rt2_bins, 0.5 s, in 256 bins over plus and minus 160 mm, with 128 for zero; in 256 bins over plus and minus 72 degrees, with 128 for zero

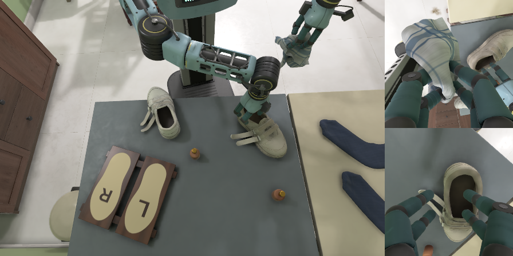R 519 64 103, -1 0 -100, -36 93 0, 43, tips 18 -30 131, 19 30 131, -19 30 131, -19 -30 131. L 383 241 243, 4 -21 -98, 93 -35 11, 0, tips 20 4 132, 19 -11 133, -19 -1 129, -19 11 134. Base. Camera 818 -168 795, -39 4 -92, 23 97 -6

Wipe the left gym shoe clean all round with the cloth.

0 128 127 128 128 128 128 155 128 128 128 128 128 128 128 128 128 128 128 128 127 127 128 128 128 128 255 128 128 128 128 128 128 128 128 128 128 128 128 128 128 128
